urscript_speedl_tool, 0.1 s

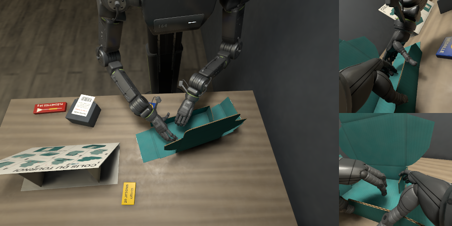R 46 767 289, 68 71 20, 28 0 -96, 81, tips 18 -27 93, 22 107 92, 2 107 92, -11 104 92, -24 101 75. L 85 756 333, -7 99 -13, 47 15 87, 60, tips 12 -3 104, 18 -76 106, 3 -75 105, -10 -76 102, -23 -78 91. Base. Camera 829, 4 90 43, 100 -4 0

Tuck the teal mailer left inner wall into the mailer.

speedl(in_tool([0.000, 0.017, -0.008, -0.04, -0.05, -0.03]), a=5) # right
rq_move(0) # right
set_thumb([0.000, 0.000, 0.000]) # right
set_index([0.000, 0.000, 0.000]) # right
set_middle([0.000, 0.000, 0.000]) # right
set_ring([0.000, 0.000, 0.000]) # right
set_little([0.000, 0.000, 0.000]) # right
speedl(in_tool([0.000, 0.000, 0.000, 0.00, 0.00, 0.00]), a=5) # left
rq_move(65) # left
set_thumb([0.000, 0.000, 0.000]) # left
set_index([0.000, 0.000, 0.000]) # left
set_middle([0.000, 0.000, 0.000]) # left
set_ring([0.000, 0.000, 0.000]) # left
set_little([0.000, 0.000, 0.000]) # left
set_base([0.000, 0.000, 0.00])
